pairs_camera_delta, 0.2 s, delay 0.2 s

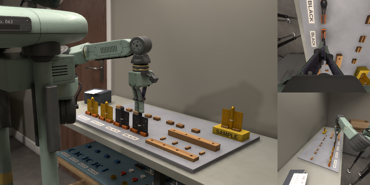R 7 61 1166, -1 98 21, 73 -14 67, 0. Base. Camera 425, 2 -98 -21

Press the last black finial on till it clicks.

position x=+0 y=+16 z=+4 rotation rx=-0.1 ry=+0.0 rz=+0.3
